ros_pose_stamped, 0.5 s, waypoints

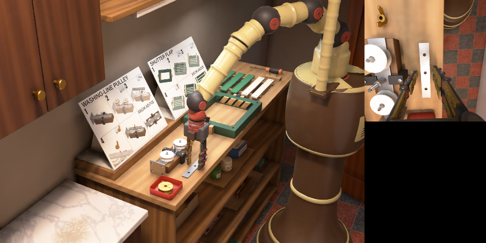R 237 700 27, 0 0 -100, -98 -22 0, 44. Base. Camera -840 1986 1148, 58 -65 -49, -74 -67 1
pose: {position: {x: 0.2369, y: 0.7004, z: 0.0274}, orientation: {x: -0.781, y: 0.624, z: 0.001, w: 0.001}}
gripper: {position: 0.0437}
base: {forward: 0.0000, left: 0.0000, turn_left: 0.000}

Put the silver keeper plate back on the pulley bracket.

pose: {position: {x: 0.2364, y: 0.7005, z: 0.0211}, orientation: {x: -0.781, y: 0.625, z: 0.001, w: 0.001}}
gripper: {position: 0.0117}
